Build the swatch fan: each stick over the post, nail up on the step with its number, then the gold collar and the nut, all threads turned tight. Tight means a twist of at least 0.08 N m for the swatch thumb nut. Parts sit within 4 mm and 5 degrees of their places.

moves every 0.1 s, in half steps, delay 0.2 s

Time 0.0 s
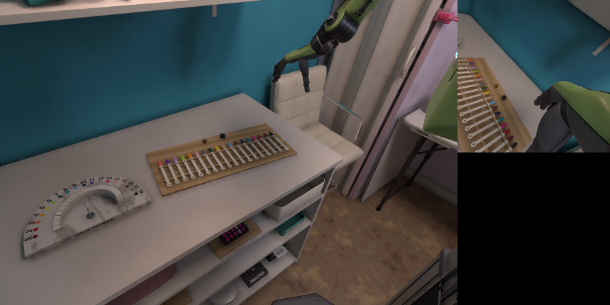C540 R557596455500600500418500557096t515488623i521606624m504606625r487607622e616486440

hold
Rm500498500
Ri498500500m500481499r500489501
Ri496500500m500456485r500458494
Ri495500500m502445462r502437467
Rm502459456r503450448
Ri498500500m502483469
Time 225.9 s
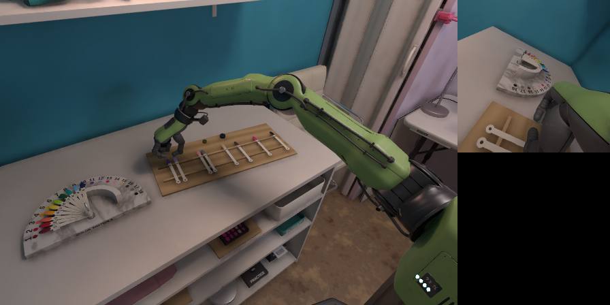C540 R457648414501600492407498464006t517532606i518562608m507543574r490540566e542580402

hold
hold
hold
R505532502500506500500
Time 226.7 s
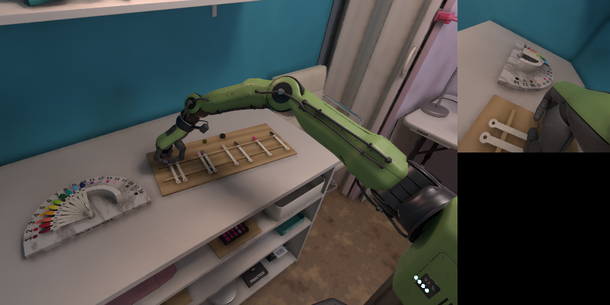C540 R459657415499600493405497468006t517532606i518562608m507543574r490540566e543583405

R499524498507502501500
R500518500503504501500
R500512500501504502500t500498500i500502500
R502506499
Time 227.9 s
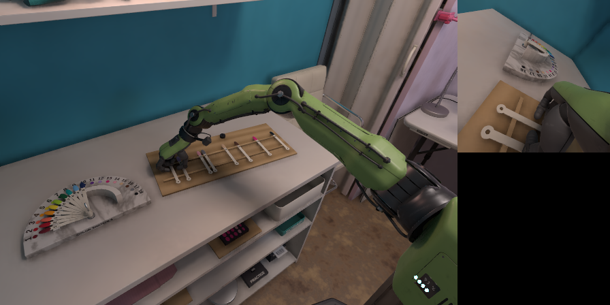C540 R459663415498600498406497467012t518527607i518565608m507543574r490540566e544584405

Rt500503500i500497500m499500500r500500501
R496500500t500501499i500498499r500500499
R496498500502502499500m500500499
Ri500499500m500500501r500501500
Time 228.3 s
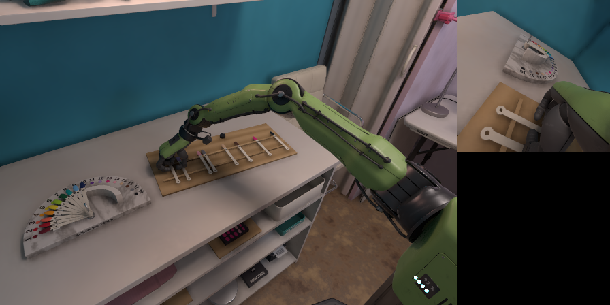C540 R459662415497600498406497466008t518530606i518563608m506543574r490540566e544584405

R499498498i500499500m500500499r500500499
Rt500502501i500500501m500500501r500500501
Rt500501500i500499500m500501500r500499500
Rt500501500m500500499r500500499
Rt500501500i500499500m500500501r500500501
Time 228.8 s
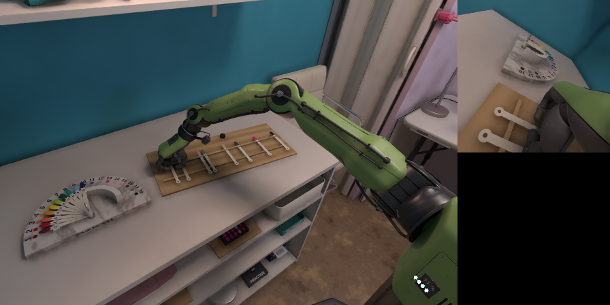C540 R459662415498600498406497467007t518530606i518562608m506543573r490540565e543584405

Ri500501500
R501500497i500501500r500500501
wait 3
R502506499500502500500i500499500
R502510499500504500500
R502510499500504500500
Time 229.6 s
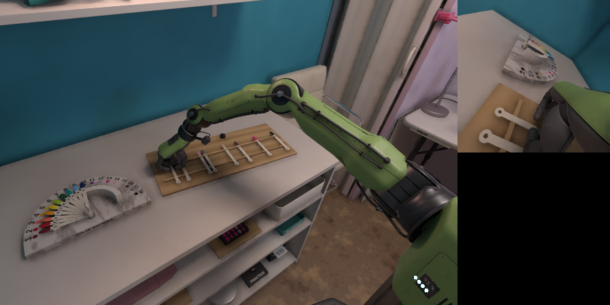C540 R459662415498600498406497467006t518532606i518563608m506543574r490540566e543584405

hold
hold
hold
Rt500505500i500495500
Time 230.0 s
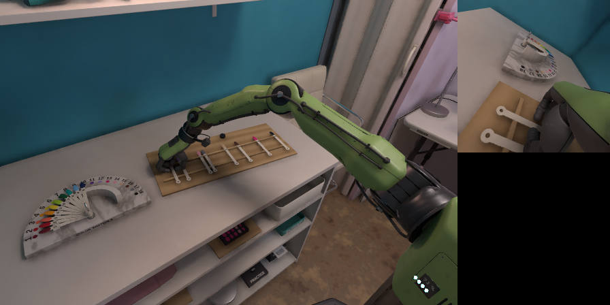C540 R459664415498600498405497469006t518532606i518562608m506543574r490540566e543584405

hold
Ri501495500
Ri501495500
Rt500497500i500499500
Rt500498499i500499499m500500498r500500499
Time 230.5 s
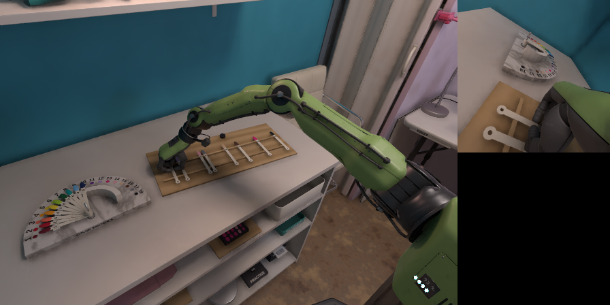C540 R459664415498600498405497469000t517536607i519557609m506543574r490540566e543584405

Rr500500498
R500500500t500502499i500498499m500500497r500500497
hold
Rm500500498
R500496500r500501499
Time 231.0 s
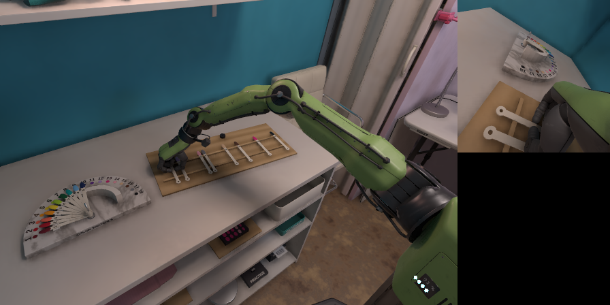C540 R459664415498600498405497469000t517534606i519556608m506543572r490540564e543584405

R500492500500498500500
R500486500498496501500
R500482500498496501500i500498500
R500476500497494499500
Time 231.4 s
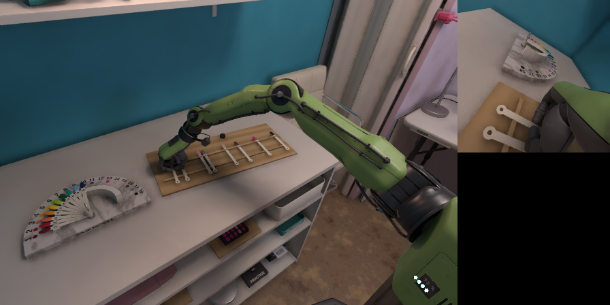C540 R459663415498600498405497468000t517535606i519555608m506543570r490541562e543584405

R500470500497492499500
R501476497497494499500
R501488497
R500496500
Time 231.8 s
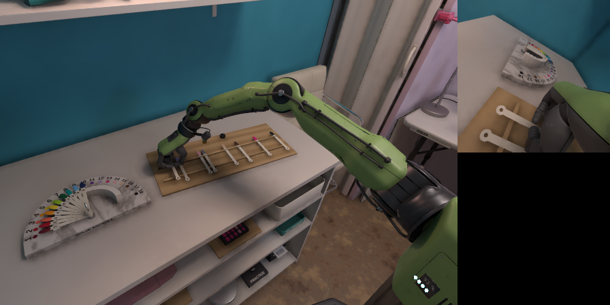C540 R459658415498600496407497464000t517535606i519555608m506543570r490541562e544583405

R500498500
hold
R489490486501500497500
R467472460506500495500
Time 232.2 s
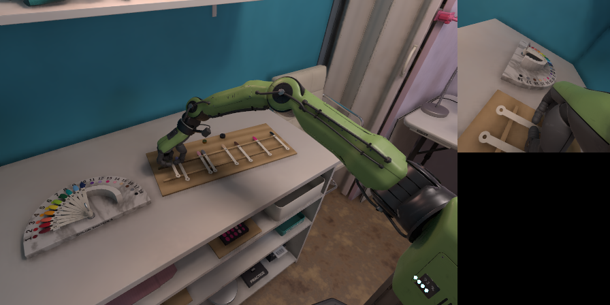C540 R459657415498600495407497463000t517535606i519555608m506543570r490541562e543583405

R452460441507500492500
R449456431507500492500
R451458430508500494500
R450460433509502496500
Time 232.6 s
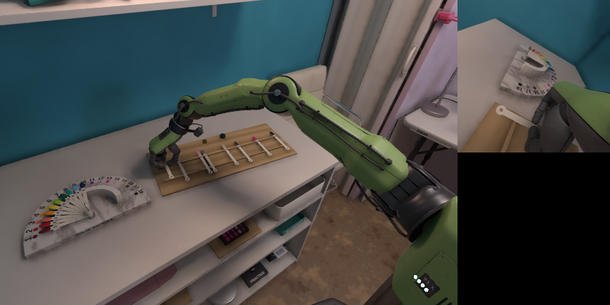C540 R452651406503600499407502463000t517535606i519555608m506543570r490541562e536578395

R463470447
R483484473502500499500
hold
R502500504500500500500
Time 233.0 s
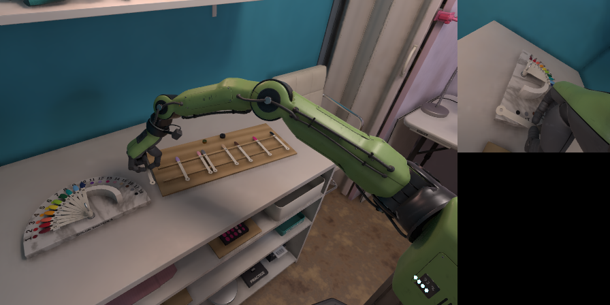C540 R444644394506600504407507464000t517535606i519555608m506543570r490541562e530575385

hold
hold
B504500500
B515500500
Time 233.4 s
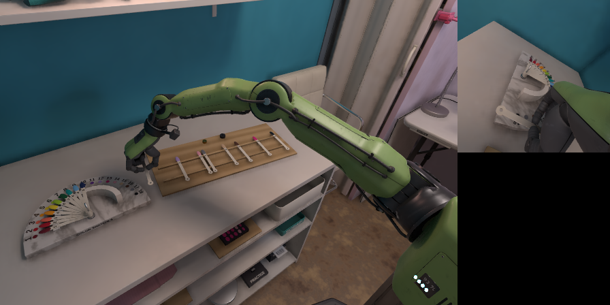C540 R443644394506600504407507464000t517535606i519555608m506543570r490541562e529575385

B530500500
B544500501
B554500501
B557500501
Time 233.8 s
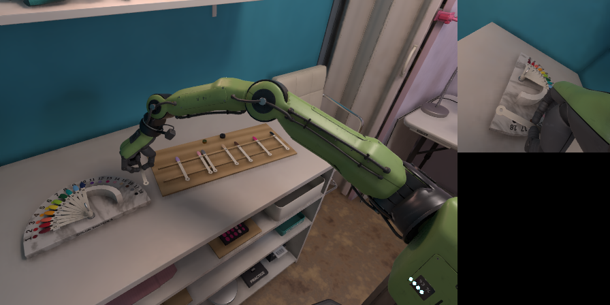C540 R436643391505600504407506464000t517535606i519555608m506543570r490541562e519575381

B555500500
B548500500
B537500500
B521500501
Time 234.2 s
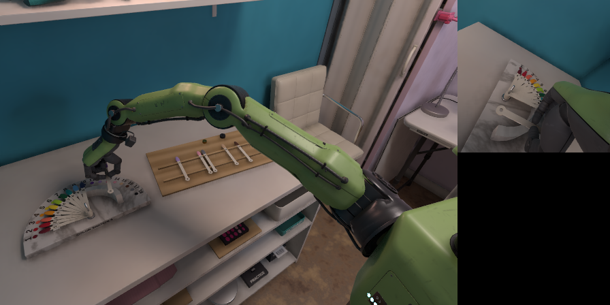C540 R412644383506600504407507464000t517535606i519555608m506543570r490541562e497575374

hold
hold
hold
hold
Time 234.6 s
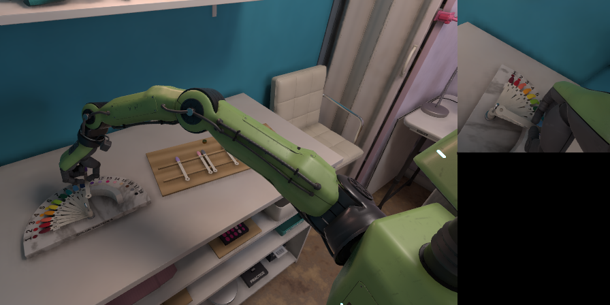C540 R405644380506600504407507464000t517535606i519555608m506543570r490541562e491575372

hold
hold
hold
hold
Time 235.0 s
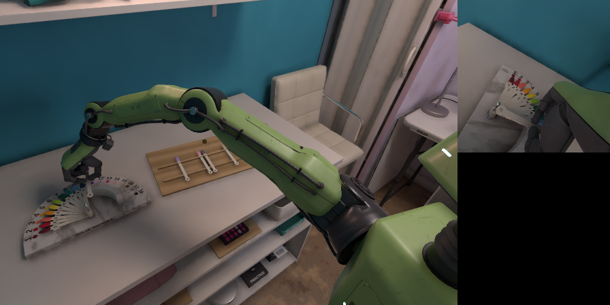C540 R405644381506600504407507464000t517535606i519555608m506543570r490541562e491575372

hold
R494508487500504500500
R490514478498510501500
R490514480
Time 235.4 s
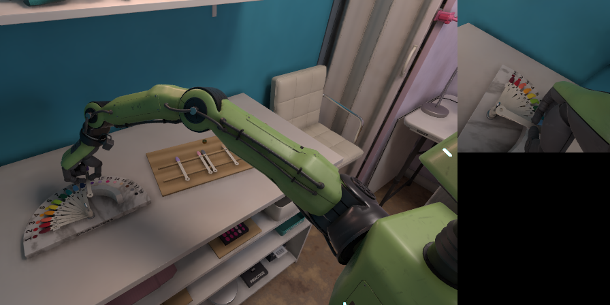C540 R405644380506600504407507464000t517535606i519555608m506543570r490541562e491575372

R494510492500504500500
hold
hold
hold
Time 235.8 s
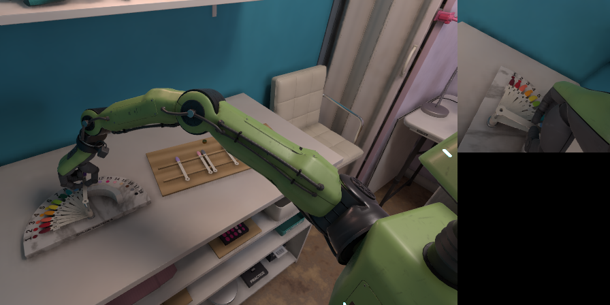C540 R404646377506600503405507469000t517535606i519555608m506543570r490541562e490575370

R499502498500502500500
R497506499
R497506499500502500500
R497506499500502500500
R499506498
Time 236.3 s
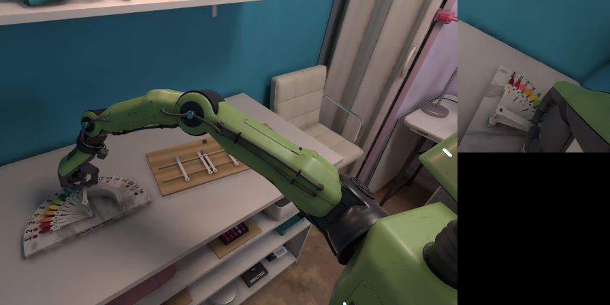C540 R403647377506600503405507470000t517535606i519555608m506543570r490541562e490576370

R500506500
R500506500500500500500
R500506500
R500504500
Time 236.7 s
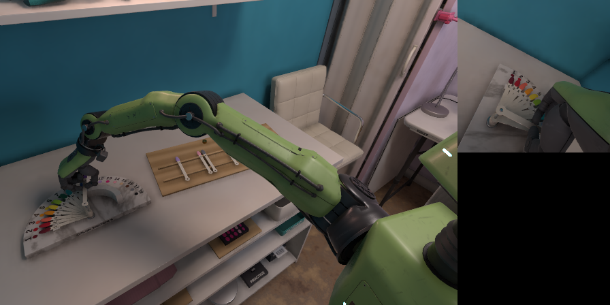C540 R403648377506600504405507471000t517535606i519555608m506543570r490541562e490576370

R500502500500500500500
hold
hold
hold
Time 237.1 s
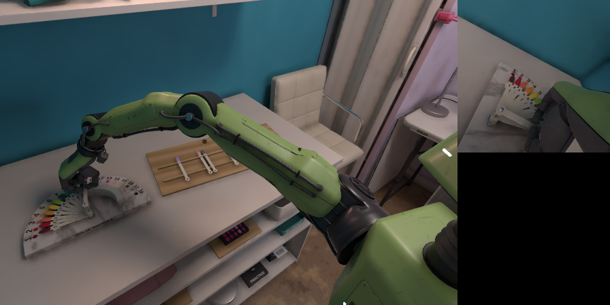C540 R403649377506600504405507471000t517535606i519555608m506543570r490541562e489576370

hold
R500506500498504501500
R502516499497506504500
R503522501497508504500
R503520501498508501500
R502516499498506501500
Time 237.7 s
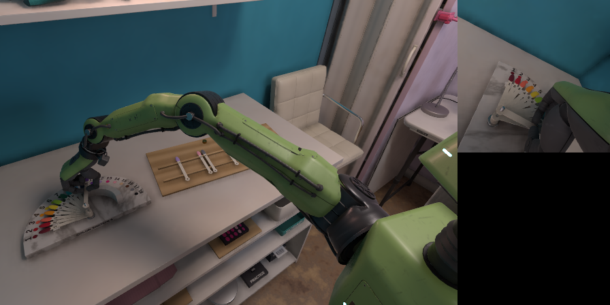C540 R403652377505600502403505475000t517535606i519555608m506543570r490541562e490576371

R502514499499504503500
R500508500
R500502500500502500500
hold
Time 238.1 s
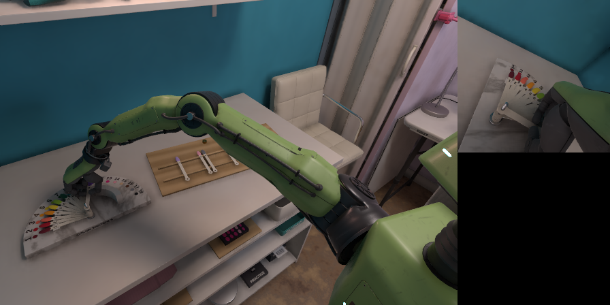C540 R404655377503600501403504478000t517535606i519555608m506543570r490541562e490577371

hold
hold
Rt500501500i500499500
Rt500499500i500501500
Rt500497500i500502500
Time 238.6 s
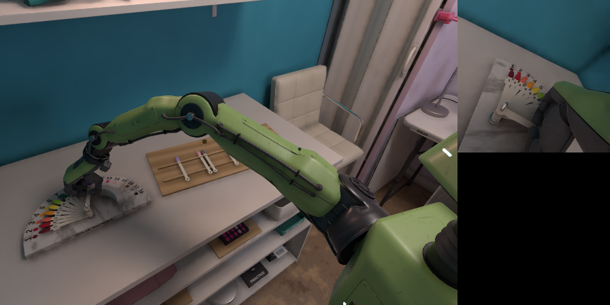C540 R404655377504600501402504478000t517534606i519555608m506543570r490541562e490577371

Rt500496500i499504500
Ri499507500m500500501r500500501
Rt500499500m500500502r500499502
Rt500501500m500500502r500499503
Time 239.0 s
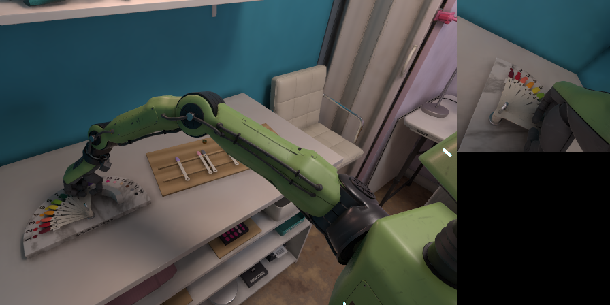C540 R404655377504600501402504478005t517531606i518559608m506543570r490541562e490577371

Rm500500502
Rm500500502r500500502
hold
R500494500
R500488500500498500500
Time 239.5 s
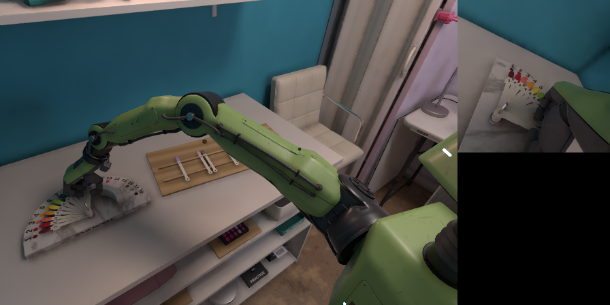C540 R404655377504600501402504478006t517532606i518563608m506543574r490540566e490577371

R500476500498496501500
R502466504497494499500
R514452529495492503500
R529450555491490504500
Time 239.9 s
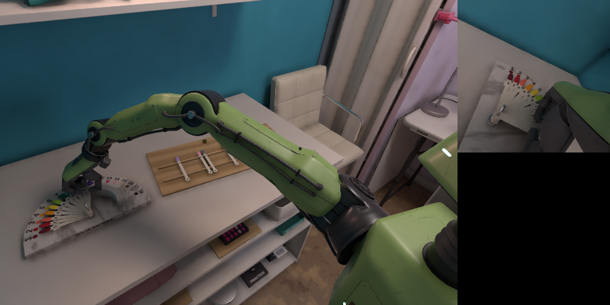C540 R404651378504600500403504476006t517532606i518563608m506543574r490540566e491576372

R543476575491492504500
R552508581494492501500
R557520581494490501500
R554514576495490503500
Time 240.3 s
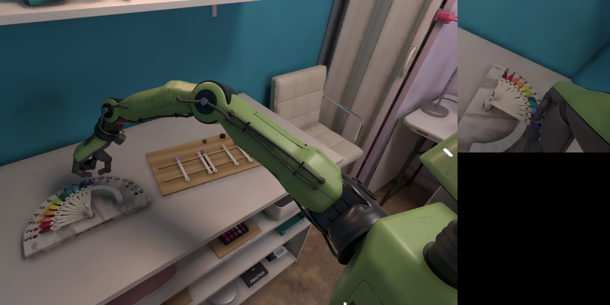C540 R411646392502600495405500469006t517532606i518563608m506543574r490540566e498577383

R534506548
R512502516500498500500
hold
hold
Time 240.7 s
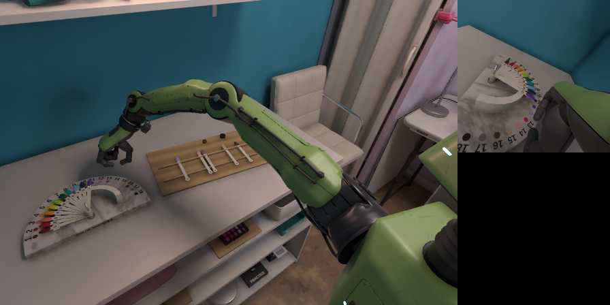C540 R419648402500600492406498465006t517532606i518563608m506543574r490540566e504581390

B499500500
B492500500
B480500500
B465500500
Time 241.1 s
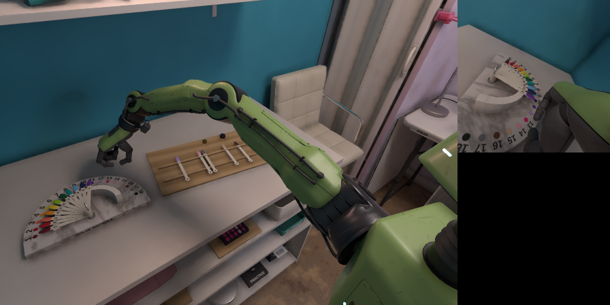C540 R419648402501600493406498465006t517532606i518563608m506543574r490540566e505580390

B453500499
B444500499
B439500499
B438500499
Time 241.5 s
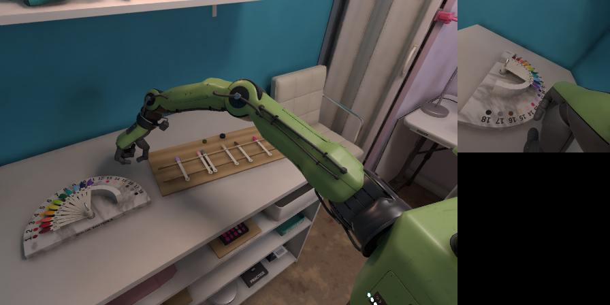C540 R434648407501600493406498465006t517532606i518563608m506543574r490540566e516580394

B442500499
B450500500
B461500500
B474500500
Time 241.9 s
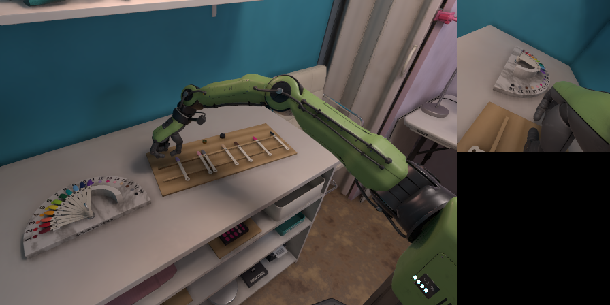C540 R461647417500600492406498465006t517532606i518563608m506543574r490540566e546580404

B488500500
hold
hold
hold
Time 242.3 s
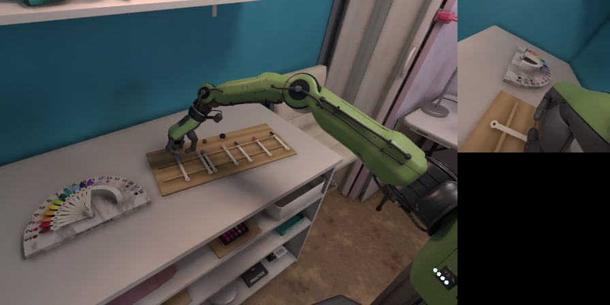C540 R468647419501600492406498465006t517532606i518563608m506543574r490540566e552580406

R503498501
hold
hold
hold
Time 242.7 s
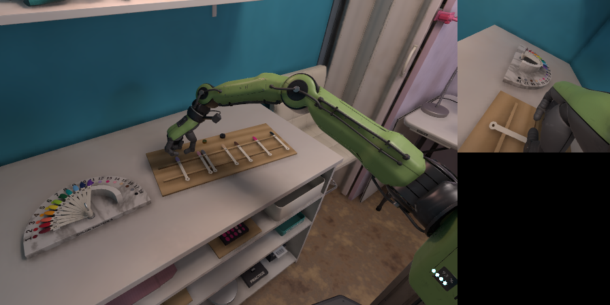C540 R467647419501600492406498465006t517532606i518563608m506543574r490540566e552580406

R495532498504508503500
R492562497506514504500
R496566495508512503500
R497550499508508503500
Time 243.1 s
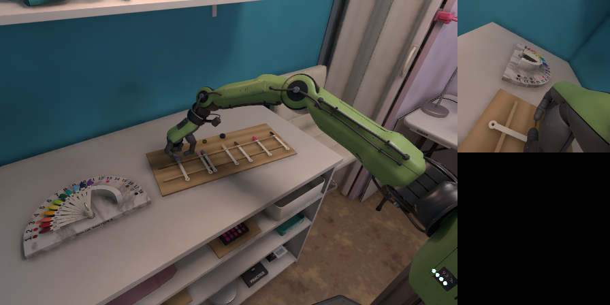C540 R466654418499600495405498470006t517532606i518563608m506543574r490540566e552582406

R500532500505506502500
R502524499503506501500
R499516498503506501500
R499512498
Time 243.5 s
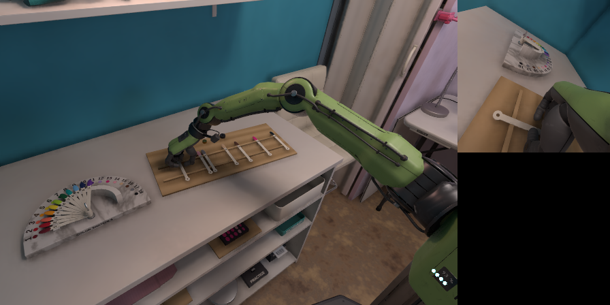C540 R466662418498600499403497475006t517532606i518563608m506543574r490540566e552583406

R500506500500502500500
hold
hold
hold
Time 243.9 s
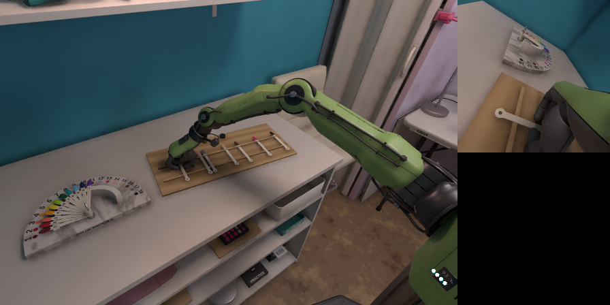C540 R466664418498600500403498477006t517532606i518563608m506543574r490540566e551584406

Rt501505500i501494500
hold
Rt500504500i501494500
Ri501494500
Rt500498499i500498498r500500499
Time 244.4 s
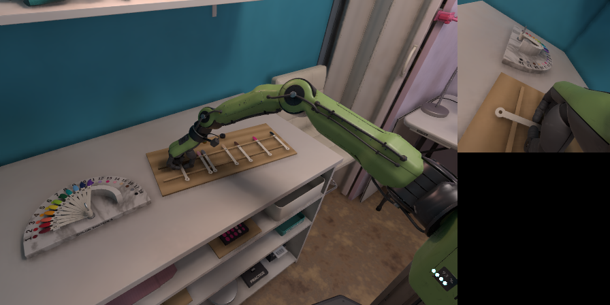C540 R466664418498600500403497477000t518536607i519558609m506543574r490540566e552584406

Ri500499498m500500498r500500498
Rt500500499i500498499r500500497
Rt500502500i500498500m500500497
hold
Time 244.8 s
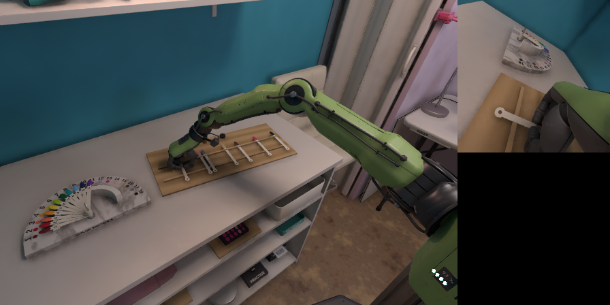C540 R466664418498600500403498477001t518534606i519555607m506543572r490540564e552584406

hold
R499498498
R499494498500498500500
R500486500498496501500
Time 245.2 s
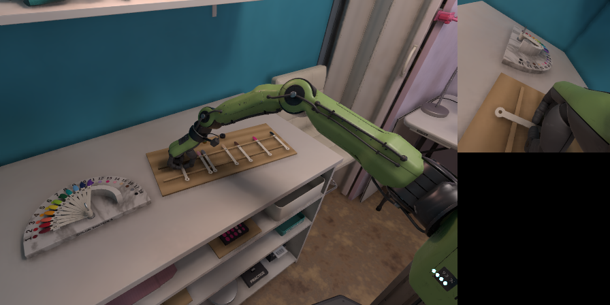C540 R466664418498600499403498477000t517534606i519555608m507543571r490540563e551584406

R500480500498496501500
R500476500497494499500
R500472500497492499500
R500476500497494499500
